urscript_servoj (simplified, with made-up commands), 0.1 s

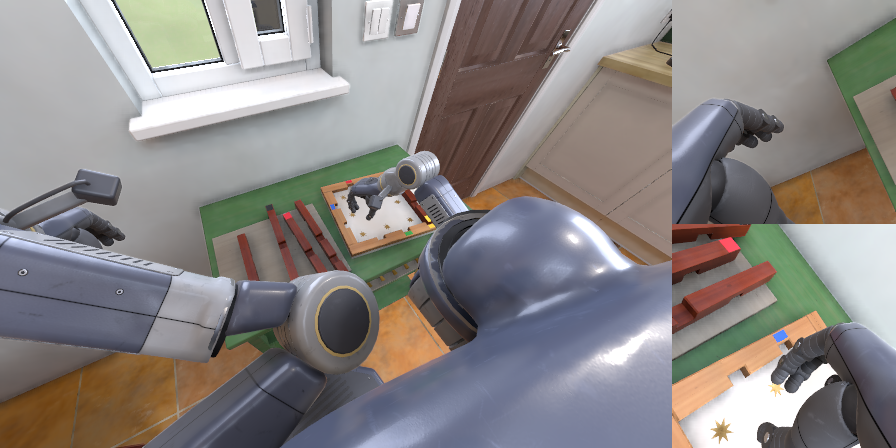R joints 96 46 -76 110 57 -78 -13, 417 -374 847, 0 -1 -100, 98 21 0, 34, tips 15 22 125, 23 71 126, 7 71 125, -10 40 66, -21 39 59. L joints -71 88 54 119 -79 -97 -42, 419 118 1061, 0 0 -100, -100 0 0, 96, tips 15 12 123, 21 -106 124, 4 -106 125, -13 -107 122, -28 -104 102. Torso joints 515. Base. Camera 93 -46 1370, 50 -36 -79, -58 -81 0
right: servoj([1.6766, 0.8037, -1.3222, 1.9115, 1.0003, -1.3529, -0.2211])
right: rq_move(164)
right: set_thumb([0.015, 0.022, 0.125])
right: set_index([0.023, 0.071, 0.126])
right: set_middle([0.007, 0.071, 0.125])
right: set_ring([-0.010, 0.040, 0.066])
right: set_little([-0.021, 0.039, 0.059])
left: servoj([-1.2405, 1.5295, 0.9342, 2.0723, -1.3754, -1.6910, -0.7322])
left: rq_move(0)
left: set_thumb([0.015, 0.012, 0.123])
left: set_index([0.021, -0.106, 0.124])
left: set_middle([0.004, -0.106, 0.125])
left: set_ring([-0.013, -0.107, 0.122])
left: set_little([-0.028, -0.104, 0.102])
set_torso([0.515])
set_base([0.000, 0.000, 0.0000])

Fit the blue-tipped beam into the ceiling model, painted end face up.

right: servoj([1.6192, 0.8536, -1.3305, 1.8626, 1.1921, -1.3655, -0.4624])
right: set_thumb([0.016, 0.021, 0.125])
left: servoj([-1.2409, 1.5287, 0.9348, 2.0733, -1.3746, -1.6906, -0.7324])
set_base([0.000, 0.000, 0.0002])
